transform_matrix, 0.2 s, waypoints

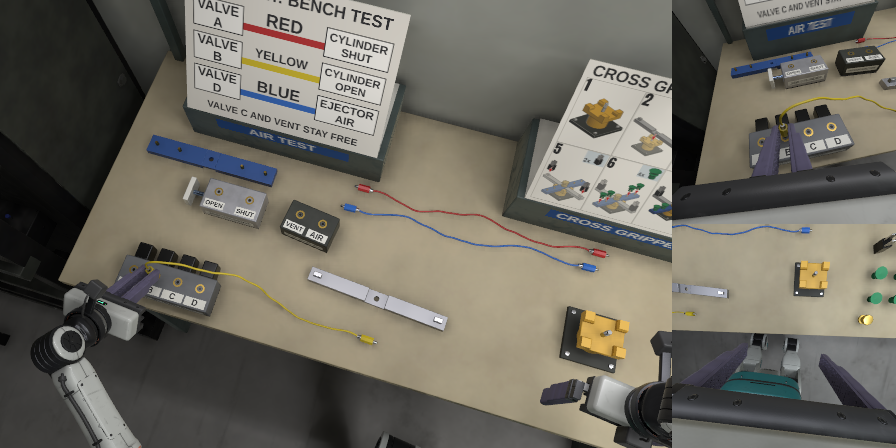R 301 -46 1118, 0 0 -100, 0 -100 0, 128. L 251 755 940, 69 3 -72, 3 -100 -1, 15. Base. Camera 130 309 2024, 31 13 -94, 39 -92 1
right matrix: 1.000 0.000 0.000 0.301 0.000 -1.000 0.001 -0.046 0.000 -0.001 -1.000 1.118; gripper: 0.128
left matrix: 0.719 0.034 0.695 0.251 0.020 -0.999 0.028 0.755 0.695 -0.006 -0.719 0.940; gripper: 0.015
base: 0.000 0.000 0.000

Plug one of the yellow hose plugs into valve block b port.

left matrix: 0.723 0.034 0.690 0.251 0.020 -0.999 0.028 0.755 0.690 -0.007 -0.723 0.932; gripper: 0.000
